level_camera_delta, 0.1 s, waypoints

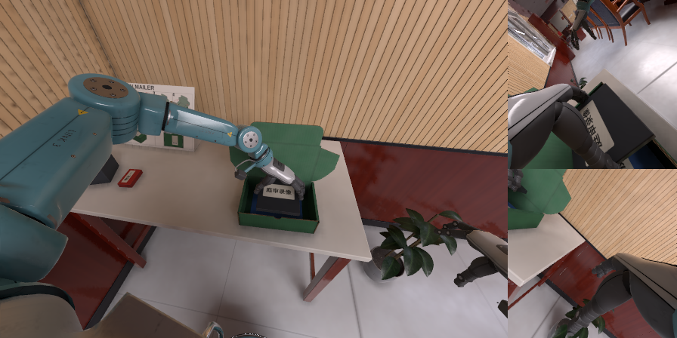R 469 452 175, 4 97 25, 14 -25 96, 96, tips 15 -10 124, 21 102 125, 4 104 125. L 80 466 368, 0 100 0, -99 0 13, 96, tips 16 25 117, 22 -115 118, 5 -115 123. Base. Head 22 44. Camera 1363, 0 69 72, 100 0 0

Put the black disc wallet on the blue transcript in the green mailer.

R501501500t500500501i500502499m500499501 L505515515500499500500t497493502i499516505m500520503 B500500500 E499500
